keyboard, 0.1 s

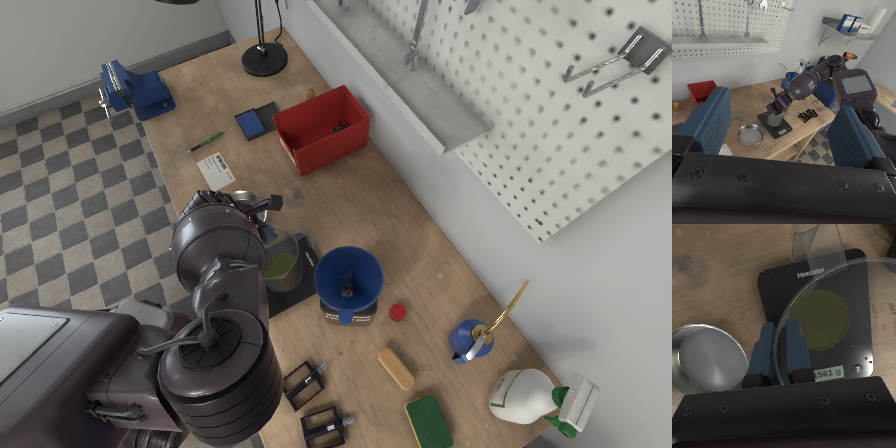R -182 675 303, 43 89 14, 44 -7 -90, 9. L -703 144 470, 98 7 -20, -19 -10 -98, 94. Camera 814, -3 90 44, 100 4 0

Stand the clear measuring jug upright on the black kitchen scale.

R> x9
